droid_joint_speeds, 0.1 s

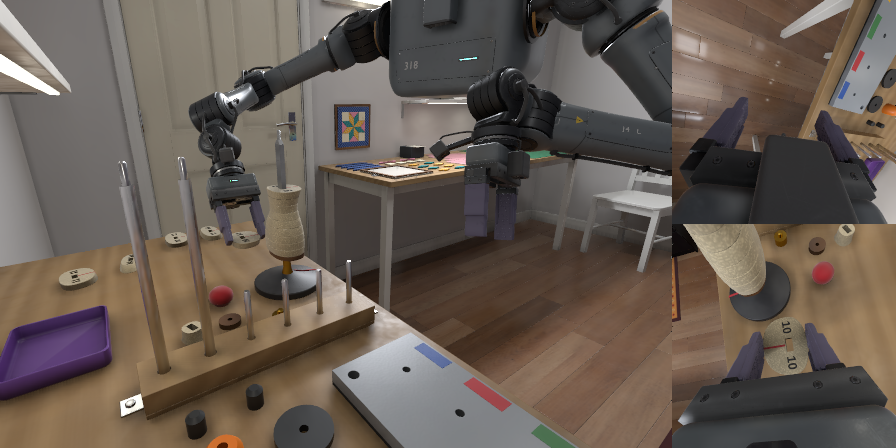R joints 52 55 -71 97 -49 2 -132, 501 -181 70, 18 59 -79, 96 -29 0, 55. L joints 0 43 -43 142 30 -108 110, 329 223 122, 31 18 -93, 95 -10 30, 94. Torso joints 423. Base. Camera 854 386 297, -70 -64 -31, -67 74 -2

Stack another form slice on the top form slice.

[0.33, 0.11, 0.17, 0.38, -0.42, 0.07, 0.33, 0.46, 0.01, -0.01, -0.01, -0.01, -0.01, 0.00, 0.01, 0.00, 0.001, 0.000, 0.000, 0.00]
